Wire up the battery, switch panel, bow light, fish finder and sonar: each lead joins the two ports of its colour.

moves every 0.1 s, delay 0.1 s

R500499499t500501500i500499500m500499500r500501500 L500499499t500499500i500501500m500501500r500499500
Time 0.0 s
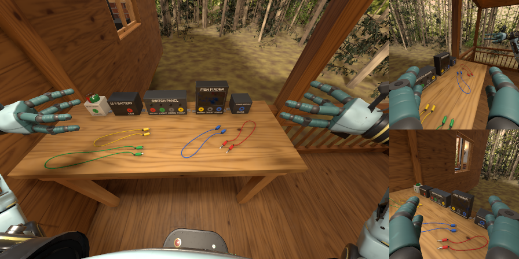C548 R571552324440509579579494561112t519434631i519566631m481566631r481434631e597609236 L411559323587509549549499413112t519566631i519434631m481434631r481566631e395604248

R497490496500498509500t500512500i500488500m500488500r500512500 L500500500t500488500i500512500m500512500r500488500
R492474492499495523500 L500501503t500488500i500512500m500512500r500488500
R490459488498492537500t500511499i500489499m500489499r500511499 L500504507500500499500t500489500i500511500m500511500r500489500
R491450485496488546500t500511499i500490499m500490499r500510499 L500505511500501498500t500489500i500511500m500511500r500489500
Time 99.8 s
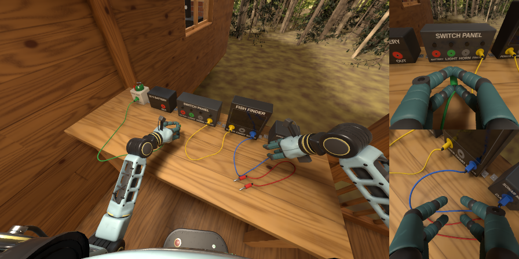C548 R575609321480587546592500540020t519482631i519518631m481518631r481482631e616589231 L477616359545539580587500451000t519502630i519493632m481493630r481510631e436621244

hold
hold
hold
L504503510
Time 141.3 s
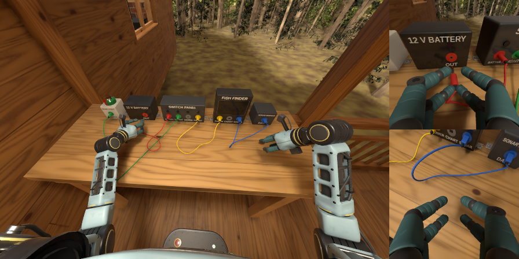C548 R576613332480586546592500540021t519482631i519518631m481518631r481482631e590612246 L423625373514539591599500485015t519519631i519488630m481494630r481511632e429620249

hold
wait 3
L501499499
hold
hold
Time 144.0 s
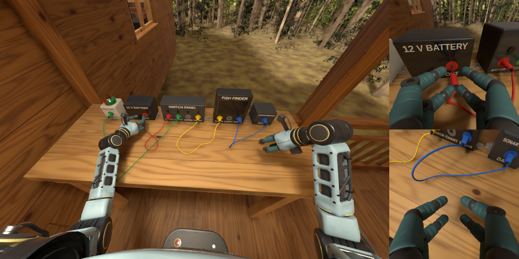C548 R576613332480586546592500540021t519482631i519518631m481518631r481482631e590612246 L423625381518531593598501481024t519520631i519480631m481494630r481512632e426618254

L500500506
L500499506
L500499506
L500499506
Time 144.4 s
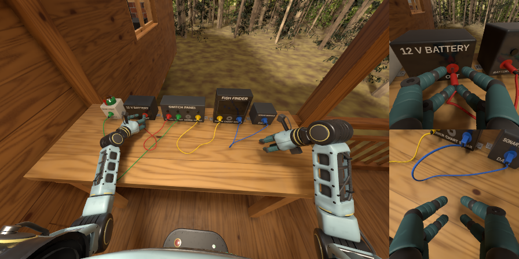C548 R576613332480586546592500540021t519482631i519518631m481518631r481482631e590612246 L424626383518531593598501481024t519520631i519480631m481494630r481512632e426618256

L500499507
L501500508
L501500510
L501500509
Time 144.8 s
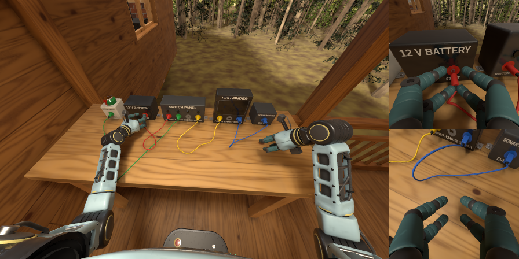C548 R576613332480586546592500540021t519482631i519518631m481518631r481482631e590612246 L424626386518531593598501481024t519520631i519480631m481495630r481512632e426617259

L501499508
L501500510
L502500512
L502500513
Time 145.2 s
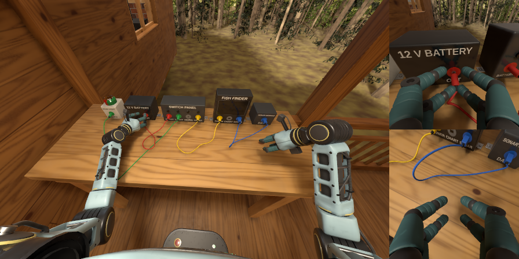C548 R576613332480586546592500540021t519482631i519518631m481518631r481482631e590612247 L424626388518532593598500481024t519520631i519480631m481496629r481513632e426617262

L502500514
L502500510
L501500507
hold
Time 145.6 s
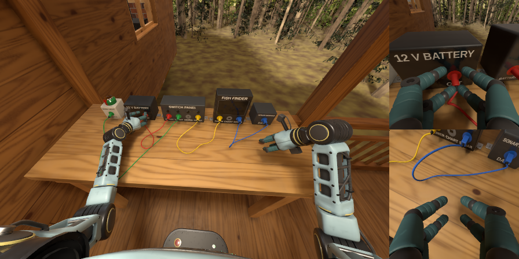C548 R576613332480586546592500540021t519482631i519518631m481518631r481482631e590612247 L424626390518532593598500481024t519520631i519480631m481496629r481513632e426616264

Lr500485494
hold
hold
L502500502m500513493
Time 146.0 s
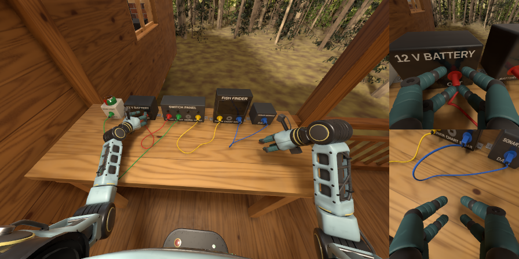C548 R577613332480586546592500540021t519482631i519518631m481518631r481482631e590612247 L423626390518532593598501481024t519520631i519480631m481497628r481515632e426616264

L502500499
L502500497
L502500495
L502500495501500500500
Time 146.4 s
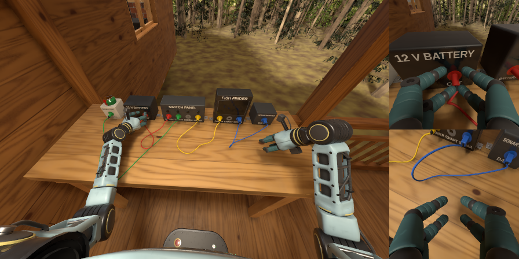C548 R576613332480587546592500540021t519482631i519518631m481518631r481482631e590612246 L423626389518532593598501481024t519520631i519480631m481496629r481514632e426616262

hold
Lm500515492
Lr500486495
hold
Lm500516491r500487495
Lt500498500i500502501m500484502r500506499
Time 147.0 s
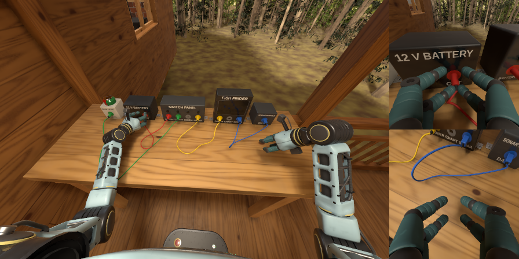C548 R576613332480587546592500540021t519482631i519518631m481518631r481482631e590612245 L424625388517531594598501481024t519520631i519480631m481495630r481513632e426616261

L500500498m500481501r500506498
L499496495m500481501r500507498
L496488490i500501500m500492500r500503500
L495480481497502501500m500501500r500500501
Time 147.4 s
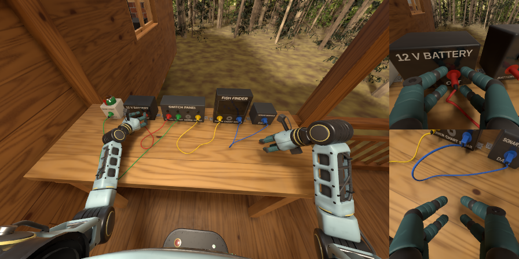C548 R576613332480586546592500540021t519482631i519518631m481518631r481482631e589612245 L424625388518531594598501481020t519518631i519482631m481480631r481518631e426617261

L496474471493504503500m500504500
L498472464488506505500m500504500r500499500
L503473460484508506500
L507476457482510507500
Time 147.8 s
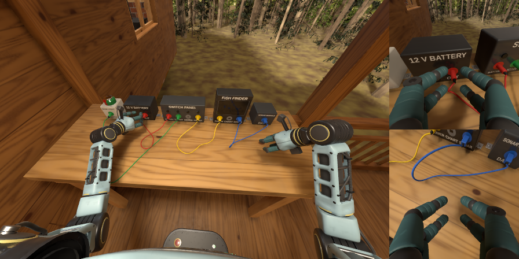C548 R576613332480586546592500540021t519482631i519518631m481518631r481482631e590612246 L423617378520540589597503477020t519518631i519482631m481481631r481518631e423617256

L511479455480510507500
L515483454480511507500
L518485454480511507500
L520489455480511507500
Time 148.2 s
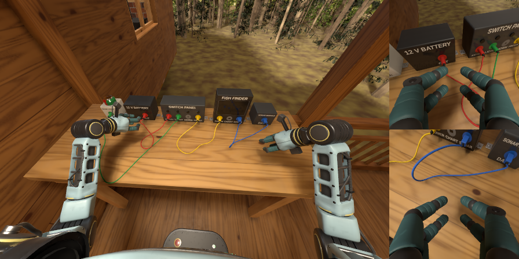C548 R576613332480587546592500540021t519482631i519518631m481518631r481482631e590612246 L427611363526560576594504465020t519518631i519482631m481482631r481518631e416615254

L521492458479510508500
L521497463480510508500
L519501469481510507500
L516506476483509506500
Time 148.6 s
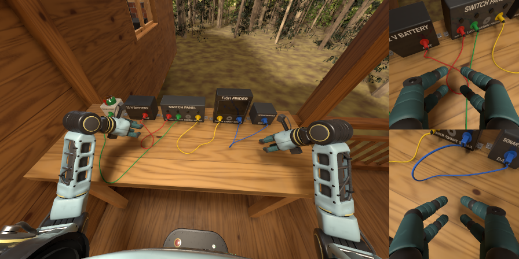C548 R576613332480586546592500540021t519482631i519518631m481518631r481482631e590612246 L434609349527577557589503454020t519518631i519482631m481482631r481518631e411613256

L512511483486507504500
L508511489491505503500
hold
L501503496
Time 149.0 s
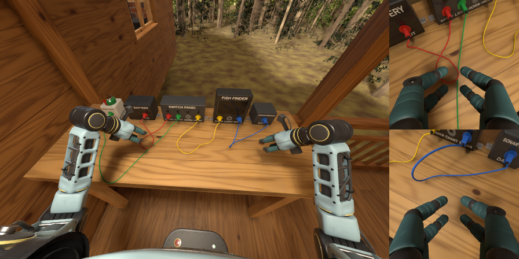C548 R576613332480587546592500540021t519482631i519518631m481518631r481482631e590612246 L437612344527586544585500447020t519518631i519482631m481482631r481518631e409611259

L500501498499501500500
hold
hold
L500499499
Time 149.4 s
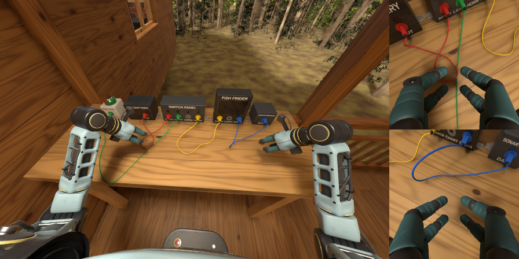C548 R576613332480586546592500540021t519482631i519518631m481518631r481482631e590612246 L438613343527587542584500446020t519518631i519482631m481482631r481518631e409611260

hold
hold
hold
hold
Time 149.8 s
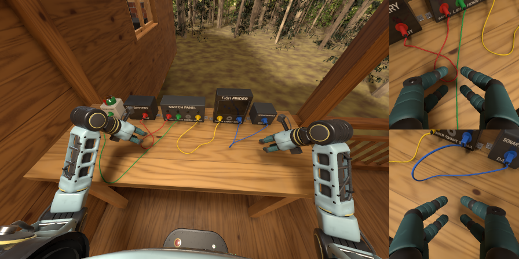C548 R576613332480586546592500540021t519482631i519518631m481518631r481482631e590612246 L438613343527587542584500446020t519518631i519482631m481482631r481518631e409611260

hold
hold
hold
hold
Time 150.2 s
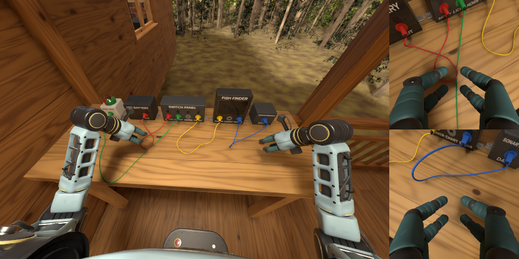C548 R576613332480587546592500540021t519482631i519518631m481518631r481482631e590612246 L438613343527587542584500446020t519518631i519482631m481482631r481518631e409611260

done
